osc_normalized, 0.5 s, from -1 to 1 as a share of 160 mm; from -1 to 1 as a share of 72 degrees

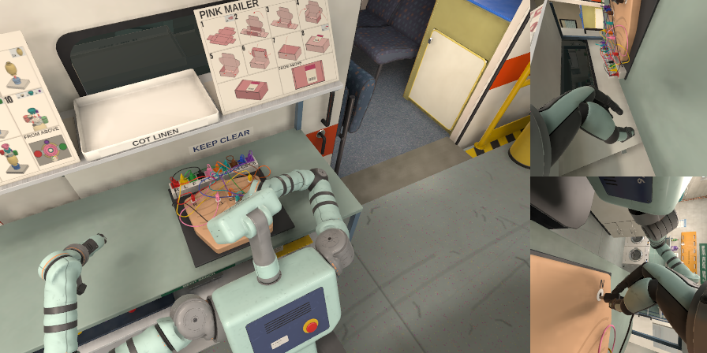R 401 51 79, 45 41 -79, -66 75 2, 1, tips 8 30 104, 13 49 106, 6 38 52. L 476 428 179, 62 28 -73, -41 91 0, 16, tips 13 -19 105, 13 -59 105, 5 -36 62. Base. Camera -221 177 1096, 58 -27 -76, -44 -90 -2

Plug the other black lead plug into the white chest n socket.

[-0.002, 0.002, 0.041, 0.000, 0.000, 0.000, 1.00, 0.015, 0.011, -0.006, -0.002, 0.010, 0.000, 0.000, 0.000, 0.000, 0.000, 0.000, 0.000, 0.000, 0.000, 0.000, 0.59, 0.000, 0.000, 0.000, 0.000, 0.000, 0.000, 0.000, 0.000, 0.000, 0.000, 0.000, 0.000]
